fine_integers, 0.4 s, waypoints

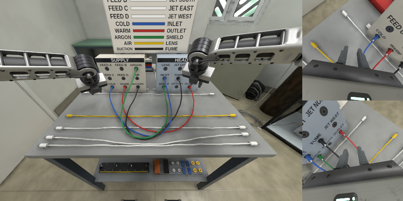R 561 -222 146, 46 -33 -82, -59 -81 0, 28. L 558 288 101, 47 32 -82, 56 -83 0, 28. Base. Head 0 40. Camera 125 0 405, 76 0 -64, 0 -100 0
56094,-22208,14617,26956,-8850,8373,2850,55818,28811,10145,-27209,-8349,-8462,2845,0,0,0,6,7007

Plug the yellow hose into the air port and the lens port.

50830,-33487,12312,23035,-14568,7249,2850,50525,33926,9947,-23927,-13458,-7495,2845,10,2,1,10,7005
